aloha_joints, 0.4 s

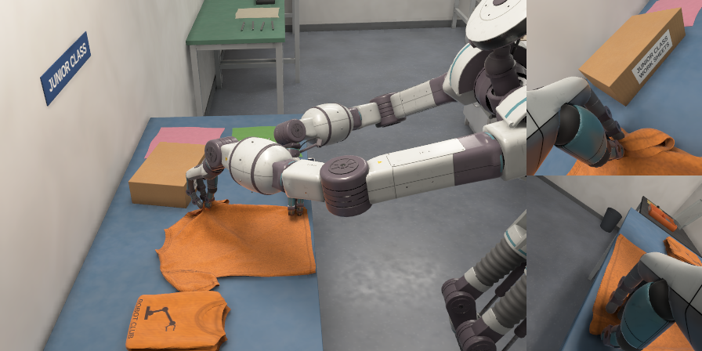R joints 62 47 -44 102 89 -72 -53, 643 -168 823, 0 6 -100, 4 100 6, 20, tips 21 31 154, 30 72 155, 6 72 155. L joints 105 10 -90 57 72 -47 17, 937 -127 887, 0 0 -100, -82 58 0, 0, tips 20 -45 154, 30 -64 155, 6 -63 154. Torso joints 455. Base. Camera 687 1425 1892, 3 -86 -51, -100 -2 -4
[1.832, 0.170, -1.572, 0.997, 1.253, -0.822, 0.303, 0.00, 0.020, -0.045, 0.154, 0.030, -0.064, 0.155, 0.006, -0.063, 0.154, 1.087, 0.819, -0.764, 1.772, 1.553, -1.255, -0.917, 0.17, 0.021, 0.031, 0.154, 0.030, 0.072, 0.155, 0.006, 0.072, 0.155, 0.455, 0.000, 0.000, 0.000]

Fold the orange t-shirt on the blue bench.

[1.832, 0.169, -1.571, 0.994, 1.255, -0.822, 0.299, 0.00, 0.021, -0.050, 0.153, 0.030, -0.059, 0.153, 0.006, -0.062, 0.154, 1.080, 0.807, -0.765, 1.766, 1.553, -1.243, -0.922, 0.00, 0.021, 0.042, 0.153, 0.030, 0.064, 0.154, 0.005, 0.063, 0.155, 0.455, 0.000, 0.000, 0.000]
